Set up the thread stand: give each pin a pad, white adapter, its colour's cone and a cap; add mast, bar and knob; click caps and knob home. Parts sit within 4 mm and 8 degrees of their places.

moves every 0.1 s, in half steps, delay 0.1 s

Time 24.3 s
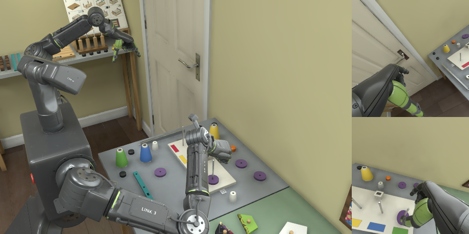C533 R534713502490593536597500526041t515509624i515585625m506543574r490540565l479540559e506698404 L441655606500600500411500455072t515512623i515394624m506456574r490460566l479461560e354640579

R555518547500536500500
R559526549501538498500
R559528549501538498500
R559532549501538498500
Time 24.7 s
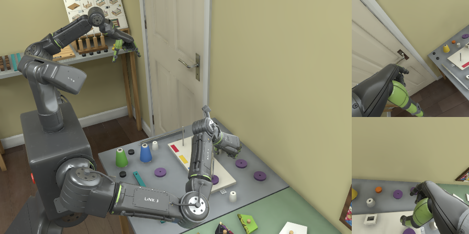C533 R547717512499593537600501499041t515509624i515585625m506543574r490540566l478540559e507696420 L441655606500600500411500455072t515512623i515394624m506456574r490460566l479461560e354640579

R559540549501530498500
R561554548501518498500e484490574
R553562540
R536560525
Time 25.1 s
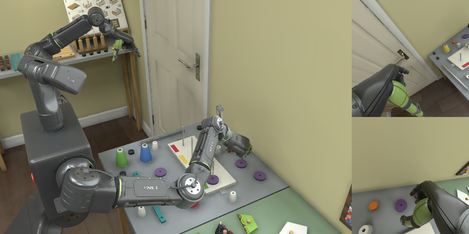C533 R559727523506593537598501481041t515509624i515585625m506543574r490540566l478540559e504695437 L441655606501600500411500455072t515512623i515394624m506456574r490460566l479461560e353640579

R516550512
R506538502
R502520497
R500508497
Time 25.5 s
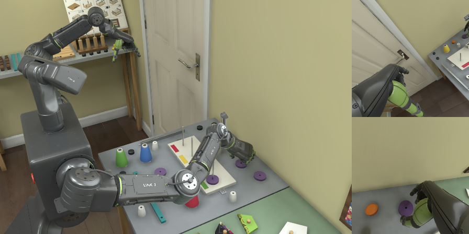C533 R563737526506593537598501481041t515509624i515585625m506543574r490540566l478540559e501697443 L441655606500600500411500455072t515512623i515394624m506456574r490460566l479461560e353640579

hold
hold
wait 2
R498500499
R498504499
